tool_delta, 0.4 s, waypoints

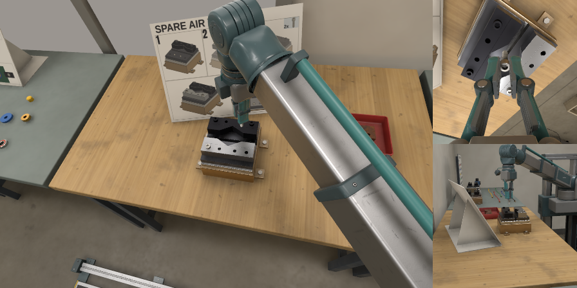R 2 461 365, 0 100 0, 37 0 -93, 10. Base. Camera 638, -11 84 52, 99 12 0

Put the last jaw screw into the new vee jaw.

R489541499500500397490 B500500500
